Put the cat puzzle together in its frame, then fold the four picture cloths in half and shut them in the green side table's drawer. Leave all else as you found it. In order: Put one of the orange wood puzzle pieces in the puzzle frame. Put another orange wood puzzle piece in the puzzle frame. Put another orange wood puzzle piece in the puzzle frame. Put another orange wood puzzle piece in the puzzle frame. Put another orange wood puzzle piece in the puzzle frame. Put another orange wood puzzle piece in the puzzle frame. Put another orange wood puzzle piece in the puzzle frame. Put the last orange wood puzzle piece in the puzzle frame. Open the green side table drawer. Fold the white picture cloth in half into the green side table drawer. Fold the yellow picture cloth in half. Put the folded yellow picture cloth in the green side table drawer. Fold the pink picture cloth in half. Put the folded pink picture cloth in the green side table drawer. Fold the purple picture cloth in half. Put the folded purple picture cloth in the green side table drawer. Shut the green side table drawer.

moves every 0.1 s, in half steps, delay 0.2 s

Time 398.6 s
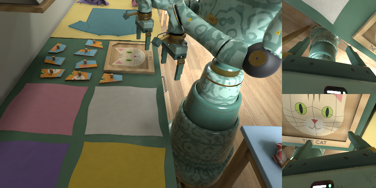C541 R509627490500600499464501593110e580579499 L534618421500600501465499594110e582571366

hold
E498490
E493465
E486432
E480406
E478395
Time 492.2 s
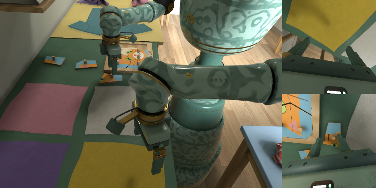C541 R477631432500600500545500411044e528575483 L509615325500600500465500594110e581549325

R498528488500490500500
R500526492
R502516496
R502504500500500502503
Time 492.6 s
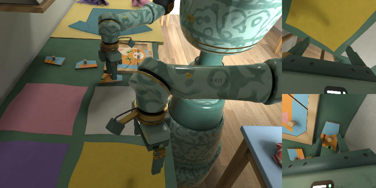C541 R477637429501600501551500414044e527574480 L509615325500600500465500594110e581549325

hold
R500500500500500500495
hold
hold
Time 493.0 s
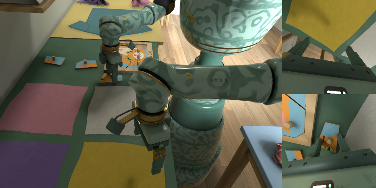C541 R477637429500600501551500414042e528574479 L509615325500600500465500594110e581549325

hold
R500500502500500500492
R498500502
R498500502500500500492
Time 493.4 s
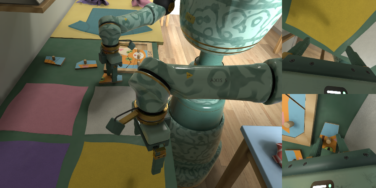C541 R477637429500600500551500414034e528574479 L509615325500600500465500594110e581549325

hold
R500498502500500500492
hold
R502500500500500500492
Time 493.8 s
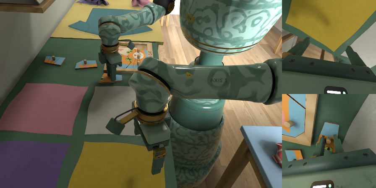C541 R476637429500600500551500414018e527574479 L509615325500600500465500594110e581549325

hold
R502500500500500500495
hold
R500500500500500500495
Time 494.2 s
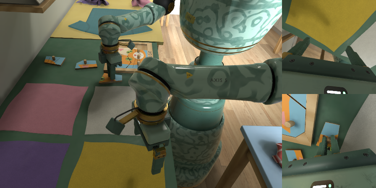C541 R476637429500600500551500414012e528574480 L509615325500600500465500594110e581549325

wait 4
R500486500
R500472500500502500500
R500466502500512500500
R500466506500522500500
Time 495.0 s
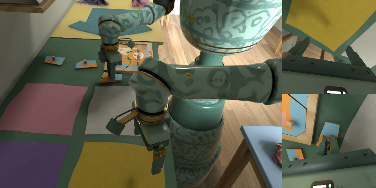C541 R476634429500600500550500414012e527574480 L509615325500600500465500594110e581549325

R500468508500528502500
R500474510500534502500
R502484516500536500500
R502494522500534498500e508506510
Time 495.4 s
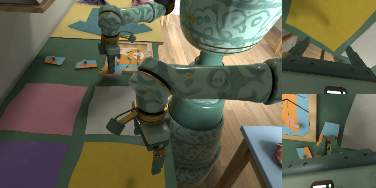C541 R476627431499600500528500404012e529574481 L509615325500600500465500594110e581549325

R502498524500534500500e510506510
R502500524500536500500e516506508
R504500524500536500500
R504500526500534500500
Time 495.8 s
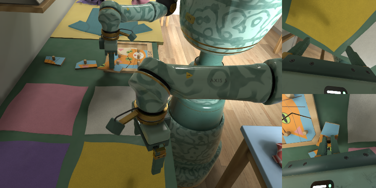C541 R477626436500600500504500400012e532576483 L509615325500600500465500594110e581549325

R504498526502534500500
R502498524502536500500
R502500524500536500500
R502500524500534500500
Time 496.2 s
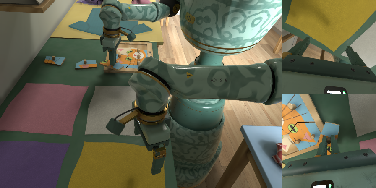C541 R477626442500600500473500404012e536577484 L509615325500600500465500594110e581549325

R502498524500534500500e512502506
R504500524500534500500e508504514
R504500526500534500500e510504512
R502498526500534500500e512502506
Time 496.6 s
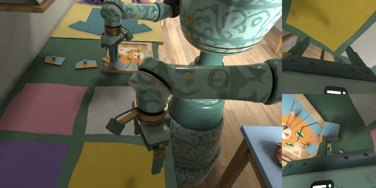C541 R478626447500600500452500412012e539577485 L509615325500600500465500594110e581549325

R502498524502536500500e510502508
R504500524502536500500e508502510
R502500526500534500500e508504514
R502498526500534500500e510502510
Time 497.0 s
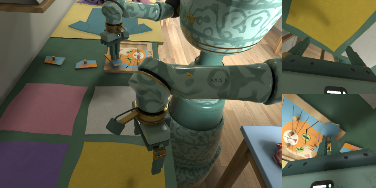C541 R478626453500600500427500431012e541578487 L509615325500600500465500594110e581549325

R502498524500536500500e512502504
R502500522500536500500e510502506
R504500522500534500500e508502508
R502498524500534500500e508502510
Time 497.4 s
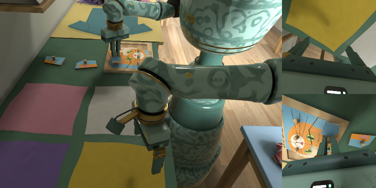C541 R478626457500600500413500451012e543579489 L509615325500600500465500594110e581549325

R502500524500534500500e508502506
R504500522502534500500e510500500
R504498522502534500500e508500504
R502500522500536500500e508502506
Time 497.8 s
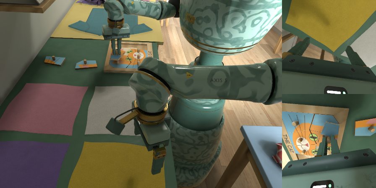C541 R479626463500600501402500478012e545579490 L509615325500600500465500594110e581549325

R502500524500536500500e506502508
R502500522500534500500e508500506
R502500524500534500500e506500508
R502498522500534500500e508502506
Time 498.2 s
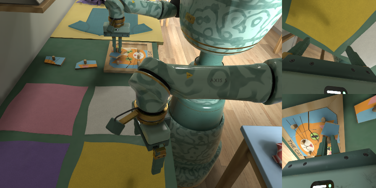C541 R479626468500600500400500503012e547579491 L509615325500600500465500594110e581549325

R504498522500536500500e506502508
R504500522500536500500e508500506
R502500524500534500500e506500508
R502500522500534500500e506500506
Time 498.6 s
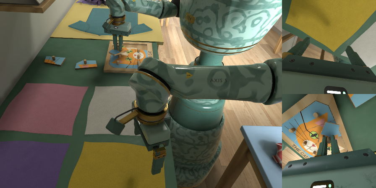C541 R480626473500600500406500533012e548579493 L509615325500600500465500594110e581549325

R502500522500536500500e506502506
R504500522500536500500e506502504
R504500522500534500500e508500504
R504500518500534500500e508498500
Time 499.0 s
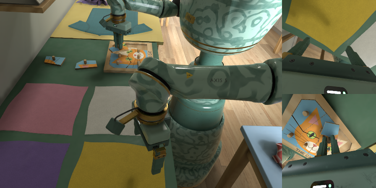C541 R480626478500600500418500557012e550580494 L509615325500600500465500594110e581549325

R504502518500536500500e506500502
R504504516500534502500e506502508
R502504518500534502500e506500504
R504504518500534500500e506500504
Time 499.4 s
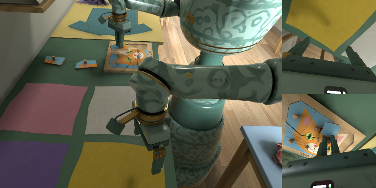C541 R481627482500600500436500577012e551580495 L509615325500600500465500594110e581549325

R504508514500532500500e506500506
R504512512500528500500e506500500
R502520506500516500500e504500498
R500526498e502500496
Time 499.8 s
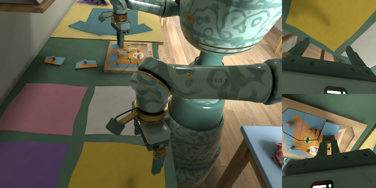C541 R482629485500600500454500589012e553579495 L509615325500600500465500594110e581549325

R500518496e502500496
hold
hold
hold
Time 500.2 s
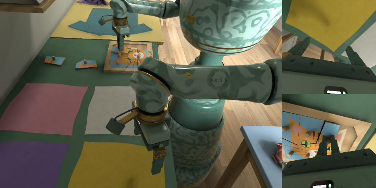C541 R482633484500600500456500590012e553579495 L509615325500600500465500594110e581549325

hold
R498500502
hold
R498502502
hold
R500504500e500500510
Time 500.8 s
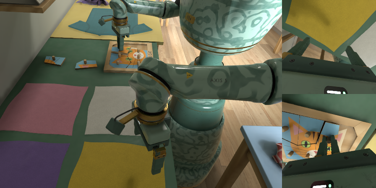C541 R481633485500600500456500590012e553579495 L509615325500600500465500594110e581549325

R500504500e500500512
R502504500e500500504
R502504500e502500500
R500504500
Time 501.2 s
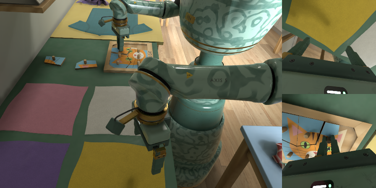C541 R481634485500600500456500590012e552579496 L509615325500600500465500594110e581549325

R500504500
hold
R500502500
hold
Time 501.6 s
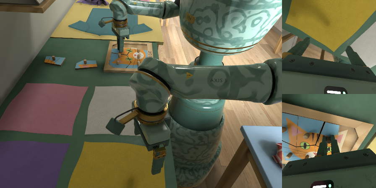C541 R481635485500600500456500590012e552579496 L509615325500600500465500594110e581549325

hold
R500502500
hold
hold
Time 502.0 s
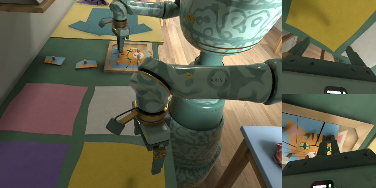C541 R481635485500600500456500590012e552579495 L509615325500600500465500594110e581549325

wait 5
R500498500
hold
R500500498
hold
hold
hold
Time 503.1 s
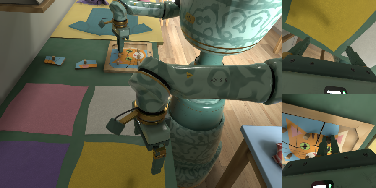C541 R481635484500600500456500590012e552579495 L509615325500600500465500594110e581549325

R500498500
hold
hold
R500500500500500500522
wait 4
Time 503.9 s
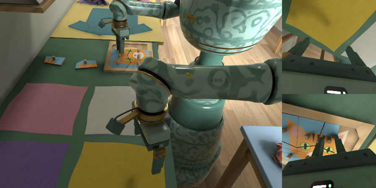C541 R481635484500600500456500590034e552579495 L509615325500600500465500594110e581549325

hold
R500486500
R498474498500500500503
R486472490
R472476480500500500503
R462486472500498500500
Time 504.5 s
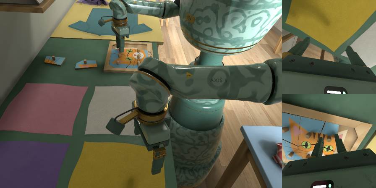C541 R480631483500600500456500590037e551580496 L509615325500600500465500594110e581549325

R454494466500496500500e450496484
R450498462500496500500e446494482
R450500462500496500503e448490476
R454502462e452488472
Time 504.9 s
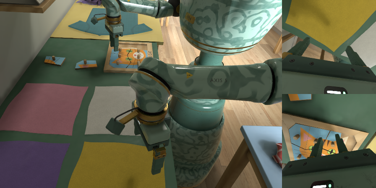C541 R471629477500600500454500589038e540579492 L509615325500600500465500594110e581549325

R454504460
R456506460
R456510458498500502503
R458512458
